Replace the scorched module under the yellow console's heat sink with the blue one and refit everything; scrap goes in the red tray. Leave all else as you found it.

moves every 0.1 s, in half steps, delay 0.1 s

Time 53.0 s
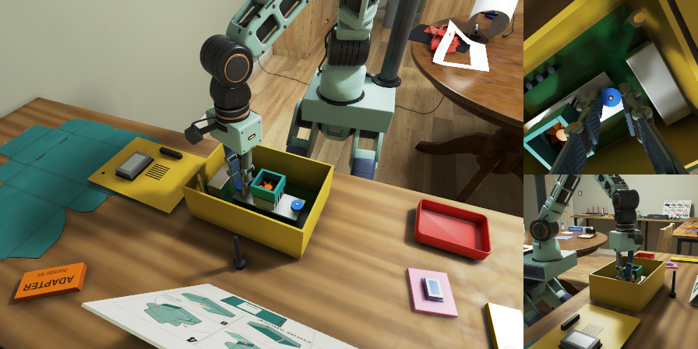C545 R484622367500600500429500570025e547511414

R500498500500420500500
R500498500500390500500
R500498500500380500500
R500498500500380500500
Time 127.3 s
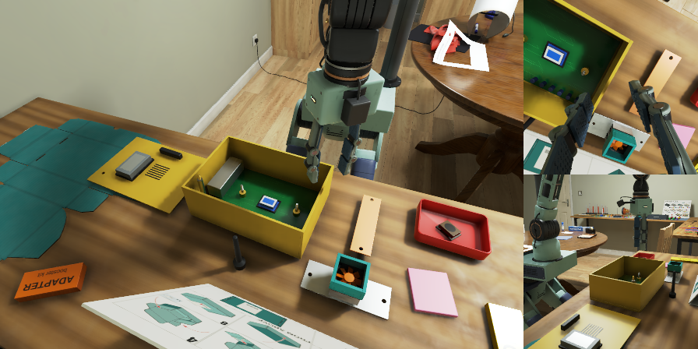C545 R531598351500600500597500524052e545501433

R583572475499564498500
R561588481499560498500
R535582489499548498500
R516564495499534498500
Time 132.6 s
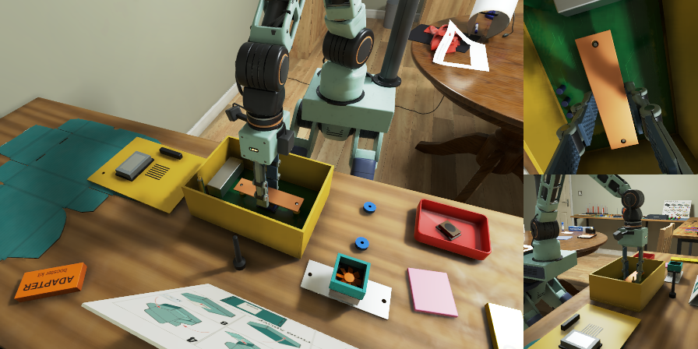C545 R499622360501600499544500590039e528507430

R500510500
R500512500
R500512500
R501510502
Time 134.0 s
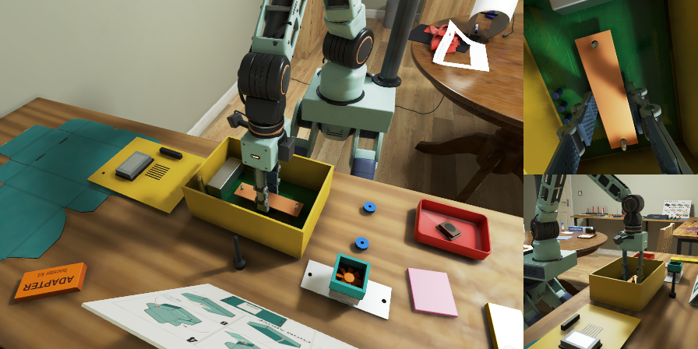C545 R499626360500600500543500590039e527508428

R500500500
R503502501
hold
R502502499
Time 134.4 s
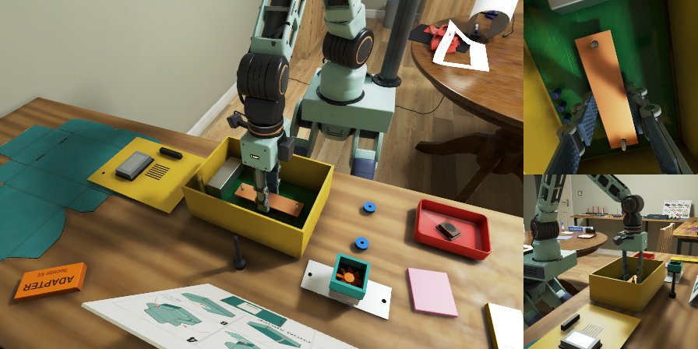C545 R499626360501600499544500590039e527508429

R500506500
R498508501
hold
hold
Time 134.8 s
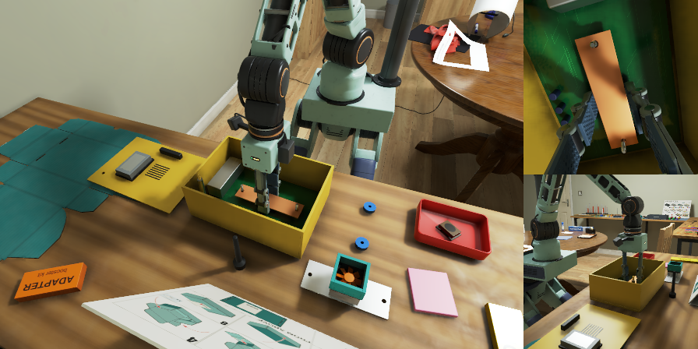C545 R499628360501600499543501590039e527508428

R500500500
hold
R500502500500500500533
hold
hold
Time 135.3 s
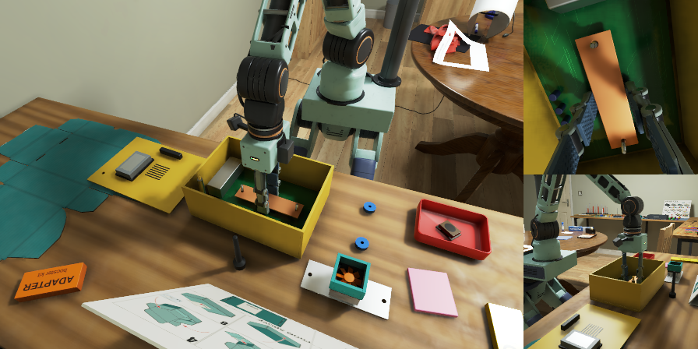C545 R499628360501600499544501590045e526508428

hold
hold
hold
R500490500
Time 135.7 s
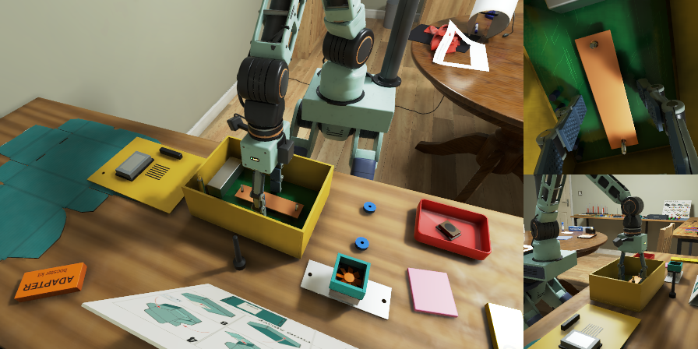C545 R499628360501600499543501590072e527508428

R500470500
R500442500
R500410500
R504398495
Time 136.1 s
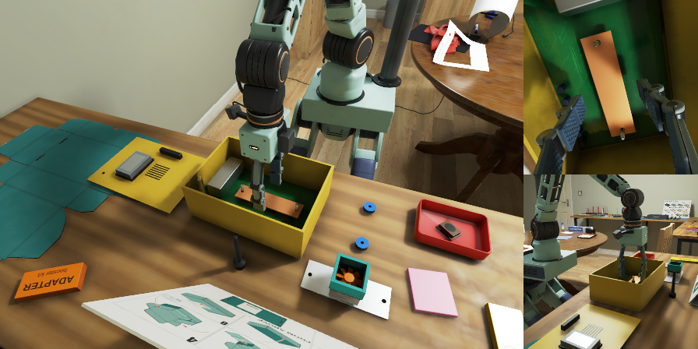C545 R499619360501600499543501590072e529506431

R512406484503500501500
R527434463
R550462430
R566484407500498500500
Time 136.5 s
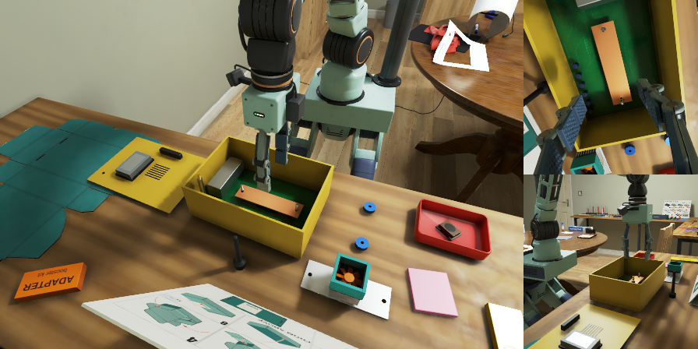C545 R502602356500600500543500590072e534504434

R573502398500496500500
R575510397
R573518398500498500500
R571526399
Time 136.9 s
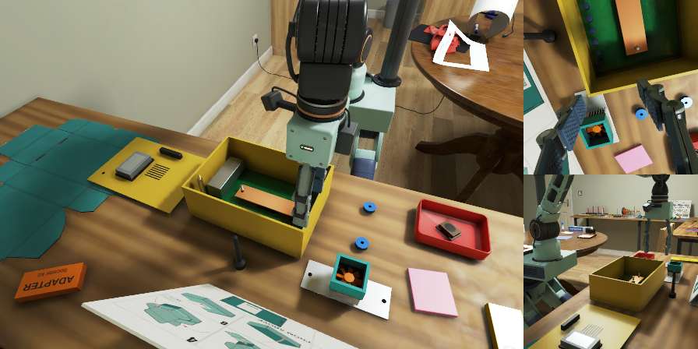C545 R519601332500600501542499591072e533510419

R567536404497498499500
R557542419497496499500
R537544449
R517536474
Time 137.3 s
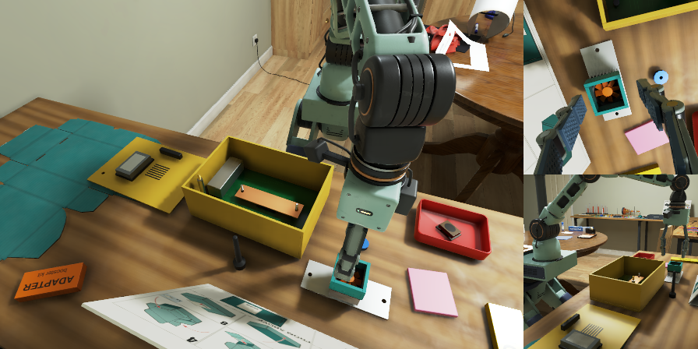C545 R533609313500600501539499592072e536523401

R504518491
hold
hold
R500514500
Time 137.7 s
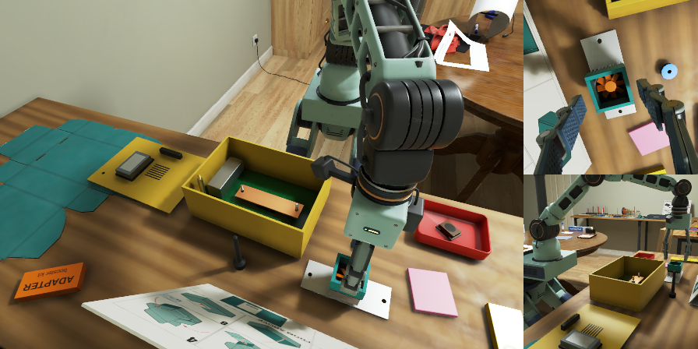C545 R534613311500600500540500592072e537526398

R500534500500498500500
R500556500
R499568498
R500564500
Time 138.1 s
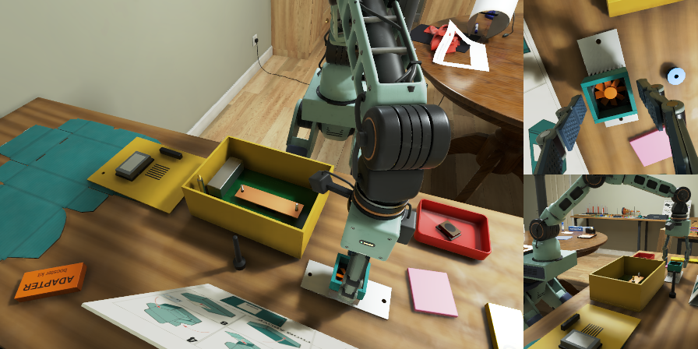C545 R534621311500600500539500592072e536528397

R500552500
R500536500
R500522500
R500510500
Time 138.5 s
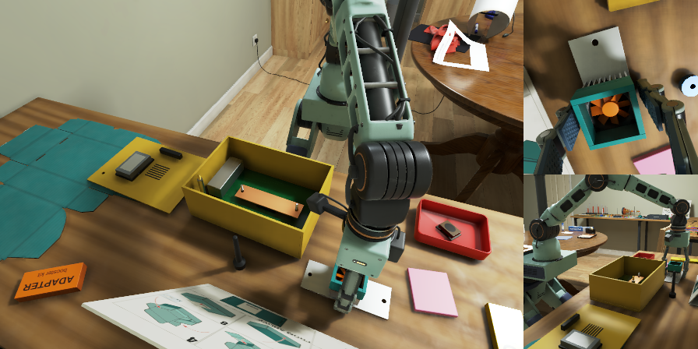C545 R534632311500600500539500592072e535531394

hold
hold
R500500500500500500460
R500500500500500500460
R500500500500500500460
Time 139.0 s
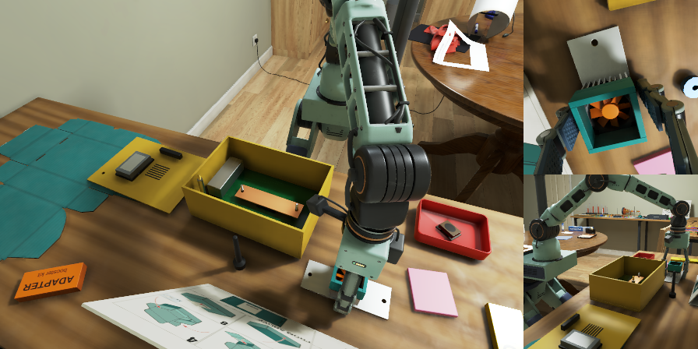C545 R534632311500600500539500592069e535532394

R499502498500500500460
R499502498500500500490
R499502498500500500490
R500500500500500500490
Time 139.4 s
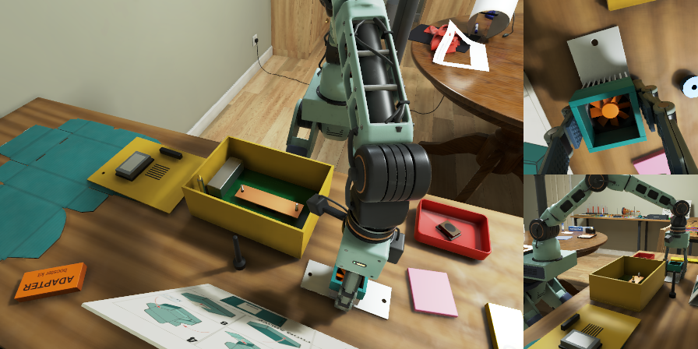C545 R534632311500600500539500592059e535532394

R500482500
R500458500
R500424500
R498400501
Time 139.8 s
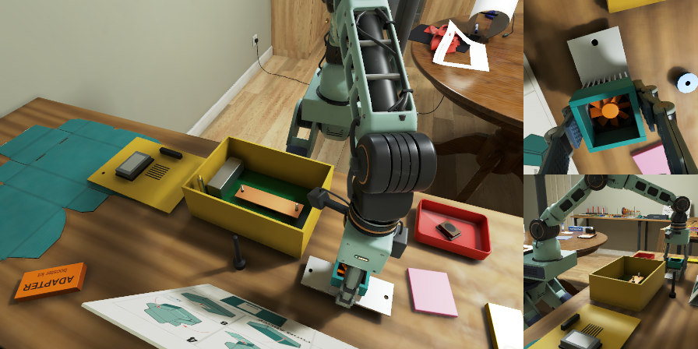C545 R534626311500600500539500592059e535530395

R500386500
R498390504
R485420522
R469448546
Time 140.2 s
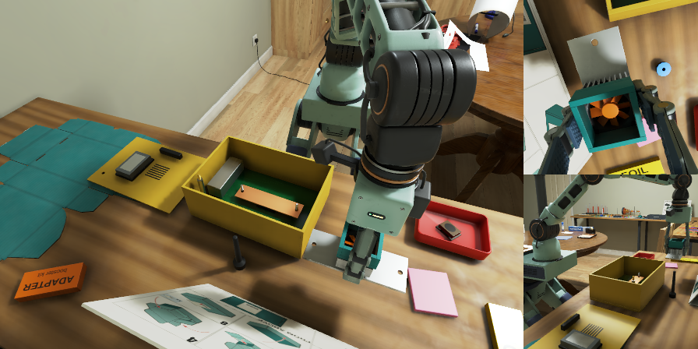C545 R534606311500600500539500592059e537525399

R450472570
R437484587500502500500
R432492594
R433496596503502501500
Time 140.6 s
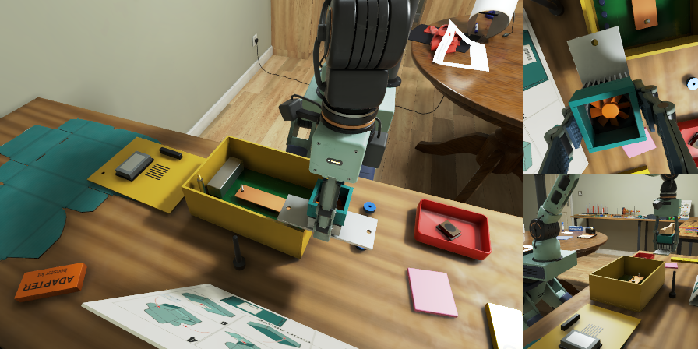C545 R524598325500600499539501592059e534514412

R431500600503502501500
R432504594
R432508594501502502500
R440514585501504502500
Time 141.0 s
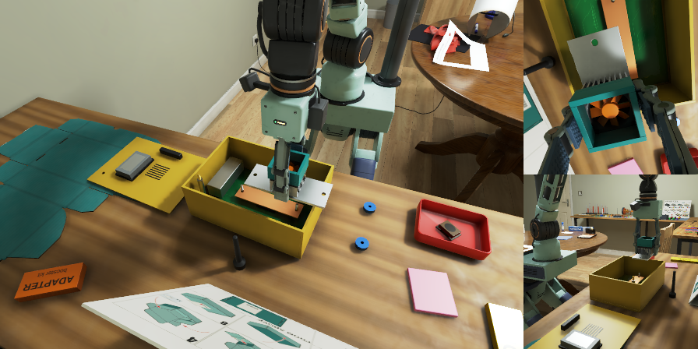C545 R507599349500600499540500591059e534506428

R460536558
R478558529
R492570509
R499564503
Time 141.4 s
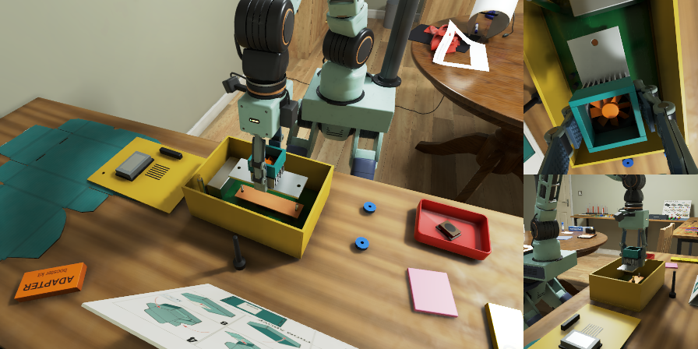C545 R499609360500600500542500591059e533503434

R502546499500500500500
R500530500
R500510500
hold
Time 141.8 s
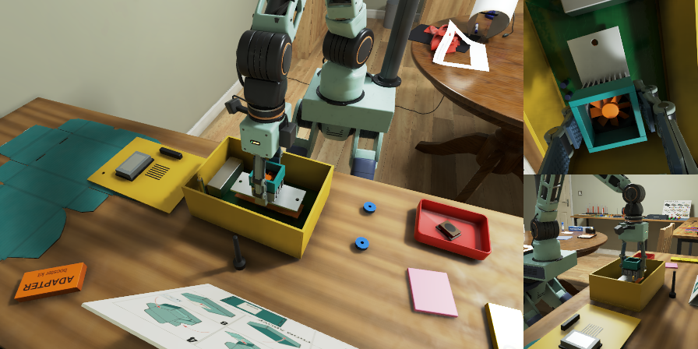C545 R499618360500600500542500591059e530506431

hold
hold
R500502500500502500500
R500506500500506500500
R501510502
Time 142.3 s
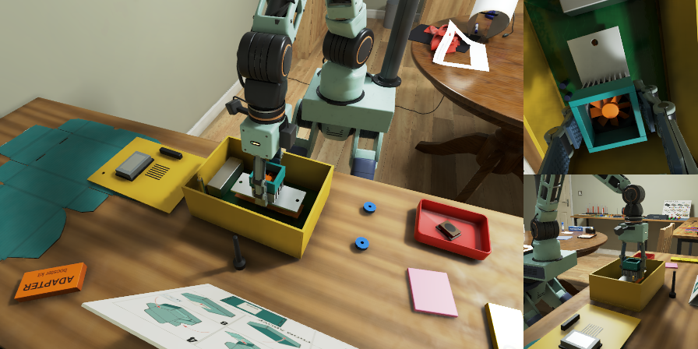C545 R499619360500600500543500590059e530506431

R500510500
R500508500
R500508500
R500508500
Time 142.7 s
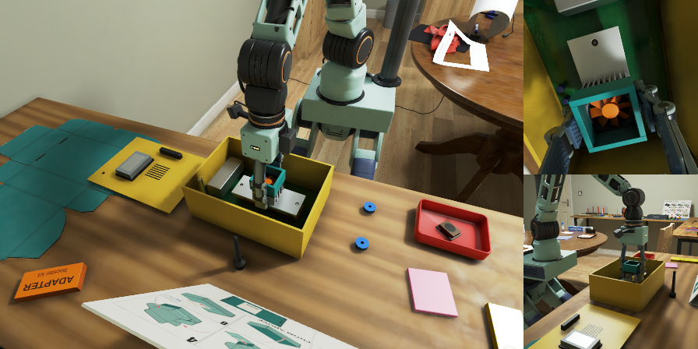C545 R499621360500600500544500590059e529506430

R500510500
R500510500
R500510500
R500510500
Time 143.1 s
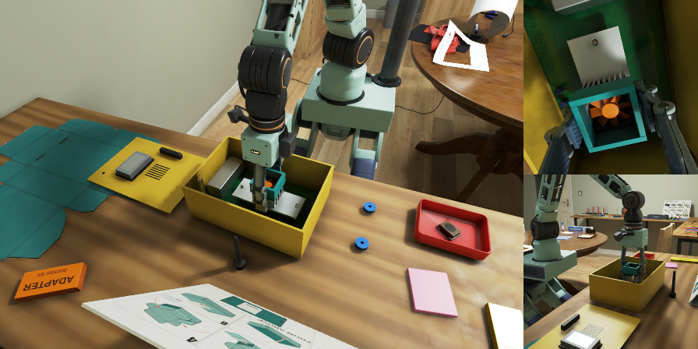C545 R499623360500600500544500590059e529507429

R500508500
R500504500
hold
hold
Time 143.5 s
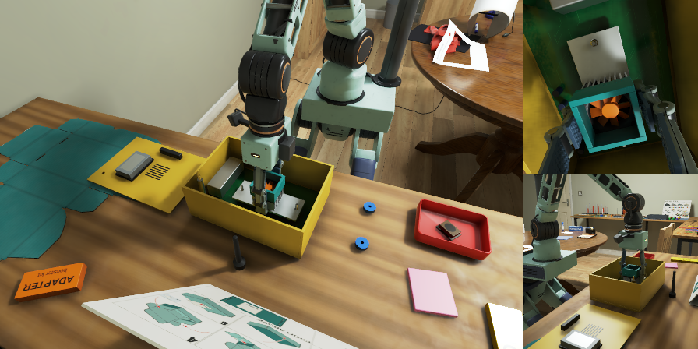C545 R499625360500600500544500590059e528507428

R501500502500500500510
hold
hold
hold
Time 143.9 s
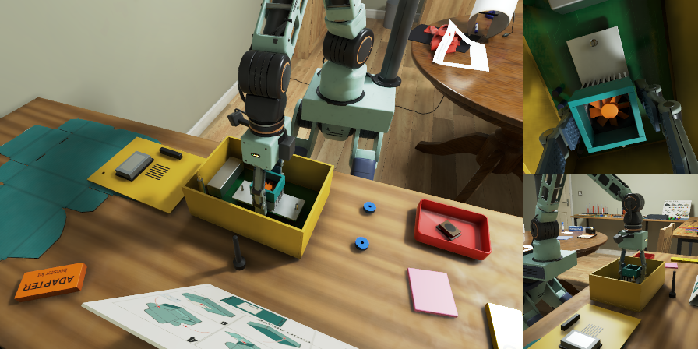C545 R499625360500600500544500590069e528507428

R500492500
R500474500
R500446500
R500418500
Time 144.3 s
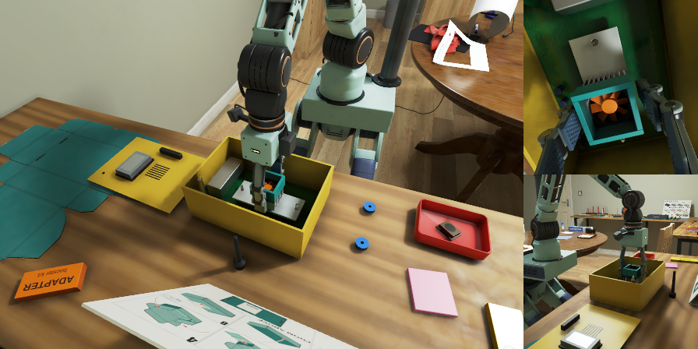C545 R499623360500600500544500590069e529507429

R505410497
R516418491
R540442477
R569462460500496500500
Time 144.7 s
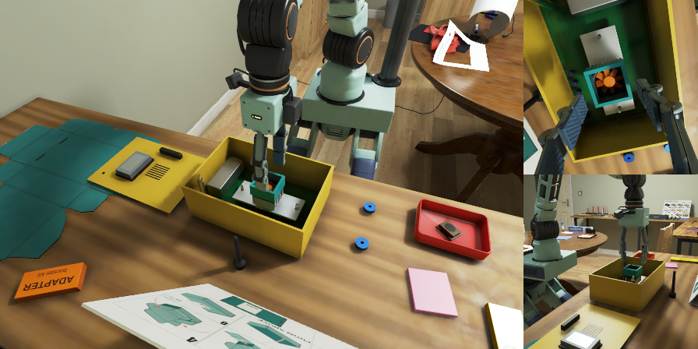C545 R502603358500600500544500590069e534503435

R588482449
R597494444500496500500
R601508442502496499500
R597520444500496500500
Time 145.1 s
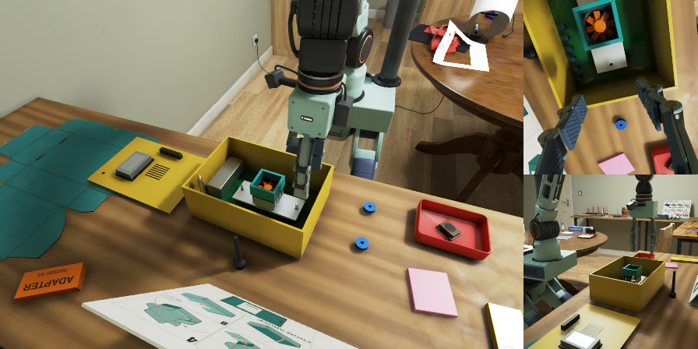C545 R521600347500600500542500591069e538503431

R592536447499496498500
R587554450499496498500
R567572459
R550584471497498499500
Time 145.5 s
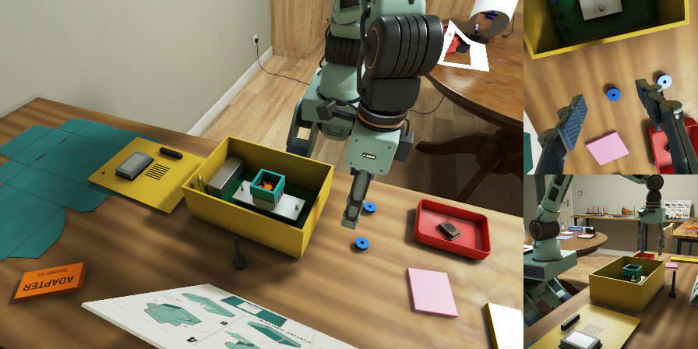C545 R541609336500600501539499592069e540508420

R528576484497498499500
R512560493
R503538498
hold
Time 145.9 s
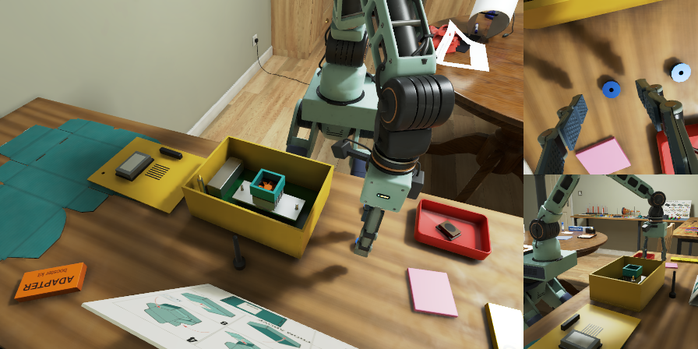C545 R546624333500600500538500592069e541513412

R500502500
hold
hold
R500512500500500500471
R500524500
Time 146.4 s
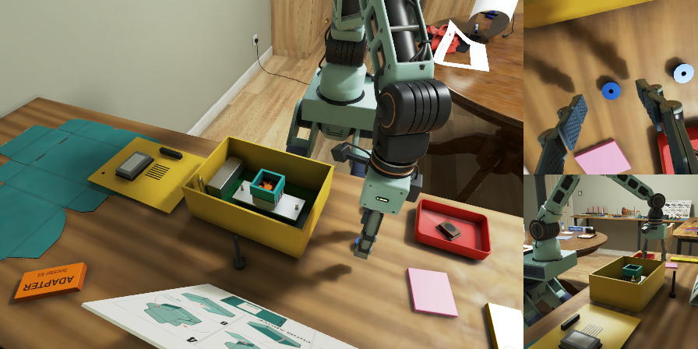C545 R546625333500600500538500592069e540513411

R500526500
R498520501
hold
hold
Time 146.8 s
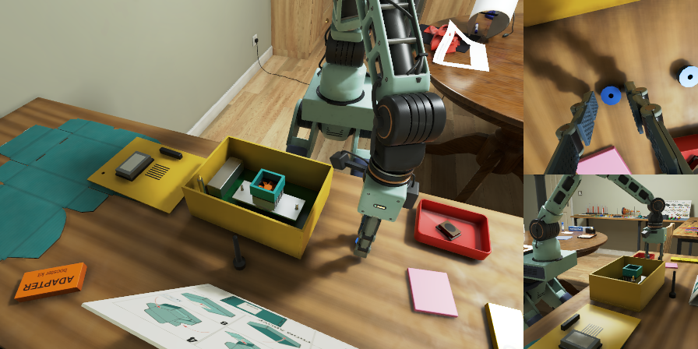C545 R546630333500600500538500592040e540515409

hold
R500500500500500500460
hold
hold
